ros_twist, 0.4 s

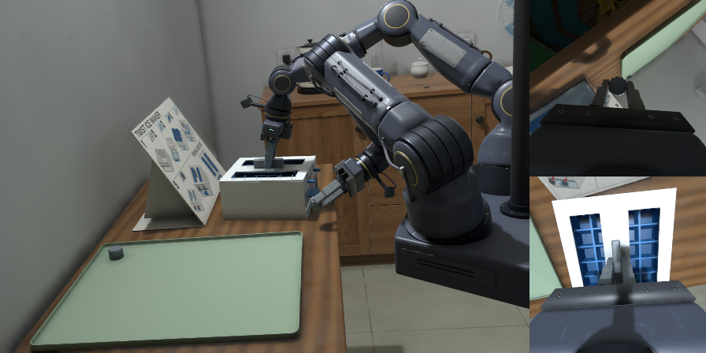R 633 15 125, 23 12 -97, 47 -88 0, 13. L 434 65 65, 47 75 -47, -39 65 65, 31. Base. Camera -455 1190 612, 65 -69 -31, -75 -66 -10

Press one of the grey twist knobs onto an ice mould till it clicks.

right_twist: {linear: {x: 0.000, y: -0.001, z: 0.000}, angular: {x: 0.00, y: 0.00, z: 0.00}}
right_gripper: {position: 0.000}
left_twist: {linear: {x: 0.078, y: -0.229, z: 0.020}, angular: {x: 0.18, y: 0.01, z: -0.17}}
left_gripper: {position: 0.000}
cmd_vel: {linear: {x: 0.000, y: 0.000}, angular: {z: 0.000}}
